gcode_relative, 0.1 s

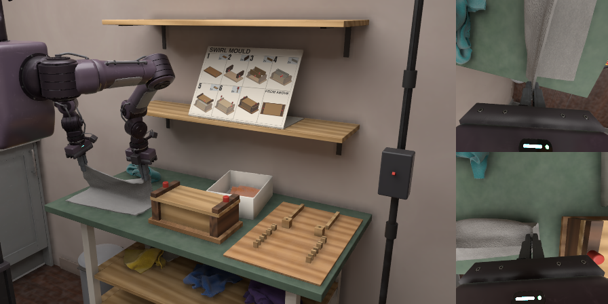R 529 -99 987, 18 1 -98, 6 -100 0, 3. L 520 222 973, 19 1 -98, -98 -6 -19, 3. Base. Camera -702 -1145 1588, 84 46 -30, 48 -88 0

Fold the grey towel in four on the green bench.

T1 G91 G1 X-8.2 Y-0.7 Z-6.2 A0.0 B-1.8 C0.1 S0.1
T2 G91 G1 X-8.5 Y-1.1 Z-5.2 A0.3 B-1.8 C0.2 S0.3
